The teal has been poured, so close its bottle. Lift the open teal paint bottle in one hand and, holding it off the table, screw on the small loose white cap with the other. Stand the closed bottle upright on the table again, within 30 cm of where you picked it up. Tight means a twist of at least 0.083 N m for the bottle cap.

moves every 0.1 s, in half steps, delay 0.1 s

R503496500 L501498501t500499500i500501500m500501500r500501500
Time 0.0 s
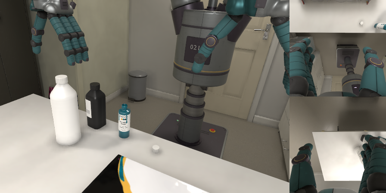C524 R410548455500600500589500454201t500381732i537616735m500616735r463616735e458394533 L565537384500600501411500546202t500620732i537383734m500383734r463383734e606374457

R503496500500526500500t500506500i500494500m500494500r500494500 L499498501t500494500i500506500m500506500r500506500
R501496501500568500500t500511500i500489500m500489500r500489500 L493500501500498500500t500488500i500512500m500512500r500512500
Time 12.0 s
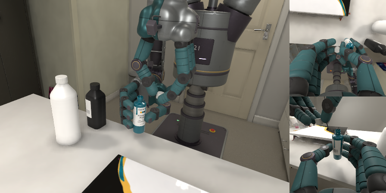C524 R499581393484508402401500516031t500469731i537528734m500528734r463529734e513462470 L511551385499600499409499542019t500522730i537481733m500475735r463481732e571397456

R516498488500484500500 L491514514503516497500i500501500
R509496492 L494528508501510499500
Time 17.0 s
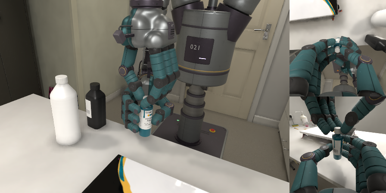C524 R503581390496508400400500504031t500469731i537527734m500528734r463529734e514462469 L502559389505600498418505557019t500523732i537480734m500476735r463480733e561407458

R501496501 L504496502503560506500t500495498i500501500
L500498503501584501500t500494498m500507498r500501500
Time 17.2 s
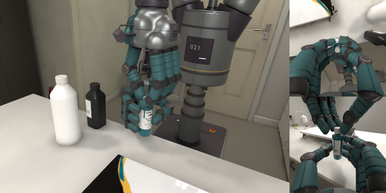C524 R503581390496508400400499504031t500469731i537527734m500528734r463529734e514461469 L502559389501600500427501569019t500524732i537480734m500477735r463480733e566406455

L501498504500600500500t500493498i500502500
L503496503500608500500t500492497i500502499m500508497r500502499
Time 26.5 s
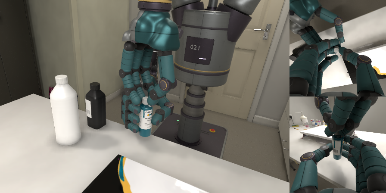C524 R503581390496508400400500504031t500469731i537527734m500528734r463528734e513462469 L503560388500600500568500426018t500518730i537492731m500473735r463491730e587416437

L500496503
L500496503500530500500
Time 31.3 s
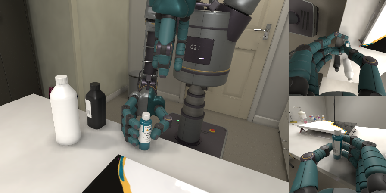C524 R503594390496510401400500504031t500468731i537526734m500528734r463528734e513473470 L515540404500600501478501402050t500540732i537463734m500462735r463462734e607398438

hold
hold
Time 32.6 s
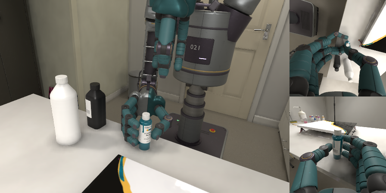C524 R503594390496510401400500504036t500466732i537529734m500530734r463531735e513473470 L515540404500600501478501402050t500540732i537463734m500462735r463462734e607398438

Ri500506500m500505500r500505500
Rt500498500
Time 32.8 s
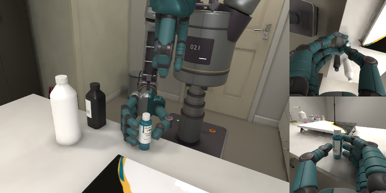C524 R503594390496510401400500504042t500462732i537532734m500533734r463534735e513473470 L515540404500600501478501402050t500540732i537463734m500462735r463462734e607398438

hold
R500496508t500495500i500507500m500506500r500506500
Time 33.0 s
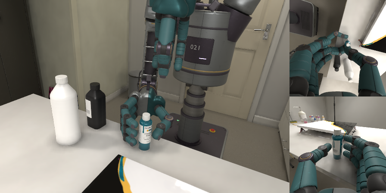C524 R503594390496510401400500504046t500461732i537535734m500535734r463536735e513473470 L515540404500600501478501402050t500540732i537463734m500462735r463462734e607398438

R501494518t500489500i500512500m500512500r500511500
R501490534t500489500i500511500m500511500r500511500
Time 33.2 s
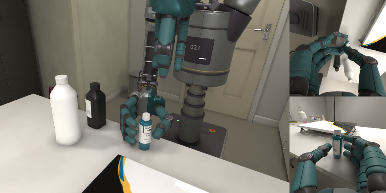C524 R503594391496510401400500504051t500459732i537539734m500538734r463539735e513473470 L515540404500600501478501402050t500540732i537463734m500462735r463462734e607398438

R504486551
R503478562e493494501
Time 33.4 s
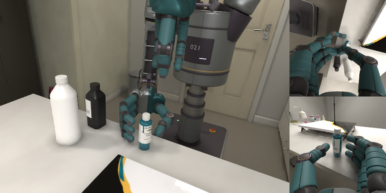C524 R503593395495510401400500505066t500451732i537546734m500546734r463546735e513472471 L515540404500600501478501402050t500540732i537463734m500462735r463462734e607398438

R503468571m500501500e493492501
R503460568e494484500
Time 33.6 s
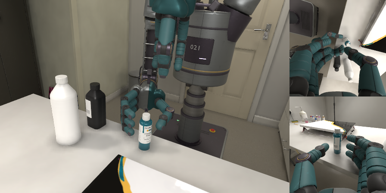C524 R504591402495511401400500505069t500450732i537547734m500547734r463548735e512471471 L515540404500600501478501402050t500540732i537463734m500462735r463462734e607398438

R502458558
R501462543
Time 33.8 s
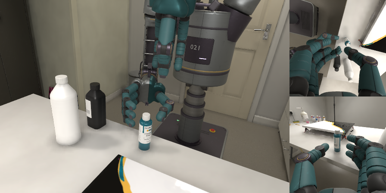C524 R504587409495512401400500505069t500449732i537547734m500547734r463548735e511468470 L515540404500600501478501402050t500540732i537463734m500462735r463462734e607398438

R500468530
R502478517
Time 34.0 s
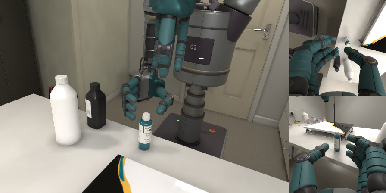C524 R504583414495511401400500505069t500449732i537547734m500547734r463548735e511465470 L515540404500600501478501402050t500540732i537463734m500462735r463462734e607398438

hold
R501494501
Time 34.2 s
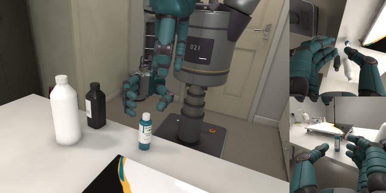C524 R504582415495511401400500505069t500449732i537547734m500547734r463548735e510464470 L515540404500600501478501402050t500540732i537463734m500462735r463462734e607398438

hold
hold
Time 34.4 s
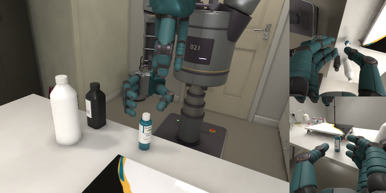C524 R504582415496510401400500504069t500449732i537547734m500547734r463548735e510464470 L515540404500600501478501402050t500540732i537463734m500462735r463462734e607398438

hold
hold
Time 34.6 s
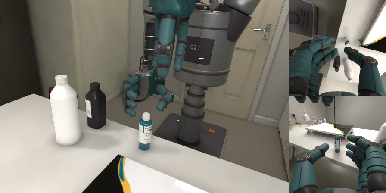C524 R504582415496510401400500504069t500449732i537547734m500547734r463548735e510465471 L515540404500600501478501402050t500540732i537463734m500462735r463462734e607398438

hold
hold
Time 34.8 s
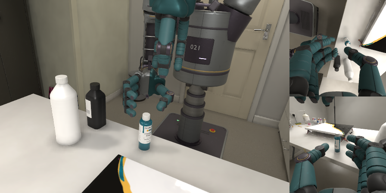C524 R504582415496510401400500504069t500449732i537547734m500547734r463548735e510465471 L515540404500600501478501402050t500540732i537463734m500462735r463462734e607398438

hold
hold
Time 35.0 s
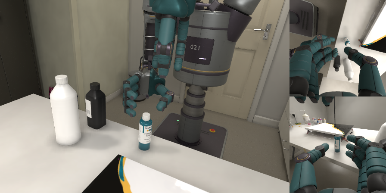C524 R504582415496510401400500504069t500449732i537547734m500547734r463548735e510465471 L515540404500600501478501402050t500540732i537463734m500462735r463462734e607398438

hold
hold
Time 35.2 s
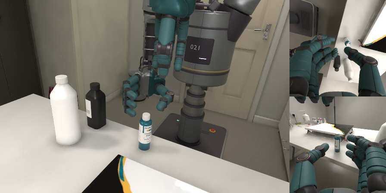C524 R504582415496510401400500504069t500449732i537547734m500547734r463548735e510465471 L515540404500600501478501402050t500540732i537463734m500462735r463462734e607398438

done
